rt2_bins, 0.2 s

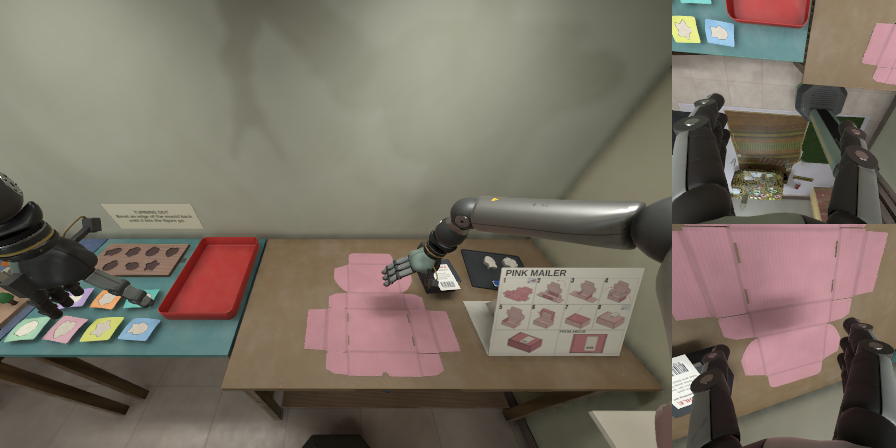R 564 -233 175, 0 29 -96, 2 96 29, 126, tips 0 -75 145, 23 74 147, 0 74 147, -23 74 147. L 356 431 418, 0 0 -100, 0 -100 0, 126, tips 0 76 145, 23 -74 147, 0 -74 147, -23 -74 147. Base. Head 0 41. Camera 139 0 801, 75 0 -66, 0 -100 0

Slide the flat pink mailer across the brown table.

0 132 105 93 131 127 129 0 128 128 128 128 128 128 128 128 128 128 128 128 128 128 128 128 128 128 0 128 128 128 128 128 128 128 128 128 128 128 128 128 128 128 128 128
